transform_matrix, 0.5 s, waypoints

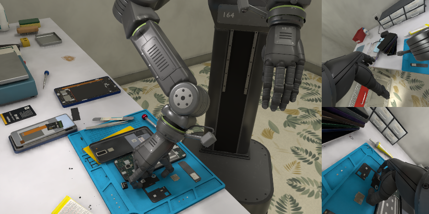R 645 -176 2, 0 -1 -100, 70 -71 0, 31, tips 13 9 91, 13 69 92, 6 36 63, -8 34 56, -18 32 50. L 566 28 220, 0 0 -100, -100 0 0, 81, tips 13 10 103, 18 -89 104, 3 -90 105, -11 -90 102, -24 -88 86. Camera 1085 -55 502, -81 -19 -55, -23 97 0
right matrix: 0.712 0.703 0.000 0.645 0.703 -0.711 -0.006 -0.176 -0.004 0.004 -1.000 0.002; gripper: 0.031; thumb: 0.013 0.009 0.091; index: 0.013 0.069 0.092; middle: 0.006 0.036 0.063; ring: -0.008 0.034 0.056; little: -0.018 0.032 0.050
left matrix: 0.002 -1.000 -0.002 0.566 -1.000 -0.002 0.001 0.028 -0.001 0.002 -1.000 0.220; gripper: 0.081; thumb: 0.013 0.010 0.103; index: 0.018 -0.089 0.104; middle: 0.003 -0.090 0.105; ring: -0.011 -0.090 0.102; little: -0.024 -0.088 0.086

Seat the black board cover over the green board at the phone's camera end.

right matrix: 0.712 0.703 0.000 0.645 0.703 -0.711 -0.006 -0.176 -0.004 0.004 -1.000 -0.001; gripper: 0.024; thumb: 0.014 0.014 0.091; index: 0.014 0.065 0.092; ring: -0.008 0.033 0.055
left matrix: 0.002 -1.000 -0.001 0.567 -1.000 -0.002 0.001 0.028 -0.001 0.001 -1.000 0.220
